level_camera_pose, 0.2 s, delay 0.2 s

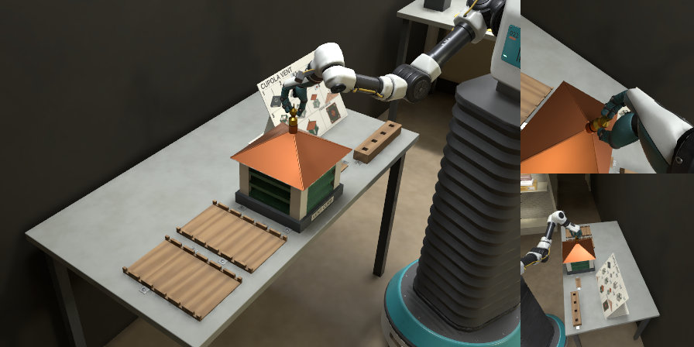R 110 888 1569, 0 100 -1, -73 1 69, 23, tips 15 28 124, 24 66 125, 6 66 126, -10 42 59, -22 40 54. Base. Camera 1222, 0 58 81, 100 -1 0
R528722642500600499427501569023t500500500i500500500m500500500r500500500l500500500 B500500500

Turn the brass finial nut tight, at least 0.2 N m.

R528722643501600500401500489023m500499500r500500503l500500502
